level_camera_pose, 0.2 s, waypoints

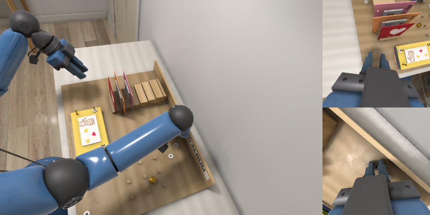R 144 667 345, 10 95 29, 94 0 -34, 16. L -223 568 521, 58 82 0, 0 0 -100, 24. Base. Camera 692, 12 82 56, 99 -14 0
R536667336510595529594500466016 L444642380558582500500500400024 B500500500

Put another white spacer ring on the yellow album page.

R535666336510595529594500466000
